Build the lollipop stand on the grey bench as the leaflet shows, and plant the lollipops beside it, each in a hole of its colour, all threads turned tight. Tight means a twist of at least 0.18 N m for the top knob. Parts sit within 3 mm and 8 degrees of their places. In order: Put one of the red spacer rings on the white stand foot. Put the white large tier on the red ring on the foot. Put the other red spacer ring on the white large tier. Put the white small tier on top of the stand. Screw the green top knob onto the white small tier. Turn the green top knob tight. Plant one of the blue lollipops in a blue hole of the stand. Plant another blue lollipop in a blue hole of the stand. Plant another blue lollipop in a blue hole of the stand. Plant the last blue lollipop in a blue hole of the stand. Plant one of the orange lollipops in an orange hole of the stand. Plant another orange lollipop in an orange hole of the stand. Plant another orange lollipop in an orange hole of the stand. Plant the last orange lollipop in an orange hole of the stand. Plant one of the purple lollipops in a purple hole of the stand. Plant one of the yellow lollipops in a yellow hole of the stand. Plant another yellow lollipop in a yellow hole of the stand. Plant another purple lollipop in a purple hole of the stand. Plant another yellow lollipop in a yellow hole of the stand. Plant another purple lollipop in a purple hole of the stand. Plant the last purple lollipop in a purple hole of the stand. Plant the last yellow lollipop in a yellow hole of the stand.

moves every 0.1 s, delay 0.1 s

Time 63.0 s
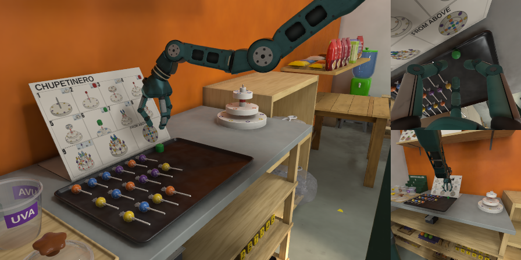C520 R468582490500600500600500493039t500472652i524514652m476514652e548523468

R500512500e500518500
Re500510500
hold
hold
hold
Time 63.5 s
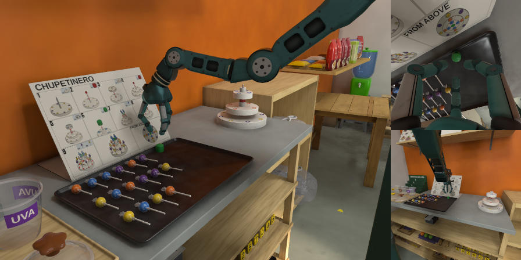C520 R468586490500600500600500493039t500472652i524514652m476514652e548530468

hold
R500511501
R500522502
R500526501
R500524501
R500521500
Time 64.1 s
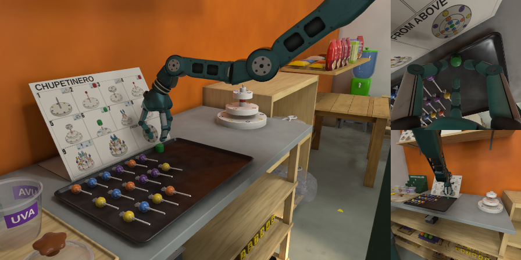C520 R468592490500600500600500493039t500472652i524514652m476514652e548530468

R500518500
R500513500
R500508500
R502507500
hold
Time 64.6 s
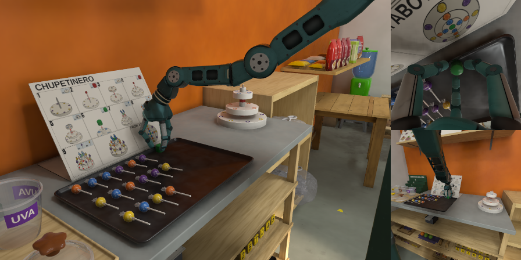C520 R468600490499600500600501493037t500474651i524514652m476514652e546528468

Rt500502501i496498500m504498500
Rt500508501i491495500m509495500
Rt500509501i490494500m510494500
Rt500509501i491495500m508495500
Rt500500499i497498498m503498498
